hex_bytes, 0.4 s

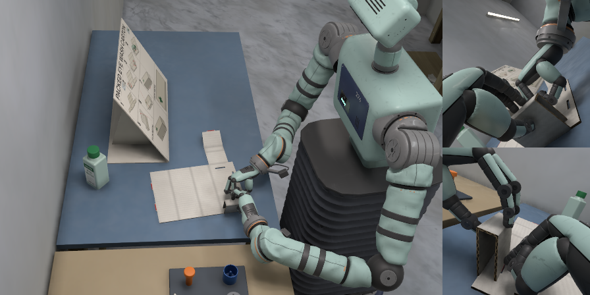R 119 1130 911, -20 82 -54, -93 -33 -15, 0, tips 18 37 68, 15 39 104, 5 37 63. L 127 1093 876, -29 72 63, 30 69 -66, 20, tips 13 -24 105, 18 -56 106, 3 -56 105. Base. Camera 1147, 5 71 71, 100 -7 0

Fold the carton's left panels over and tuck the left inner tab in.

803802806800800800FFF8008008008047EF7F78008008007FF7BF7EE7A37F8806F38800800800800800800800800800800800800
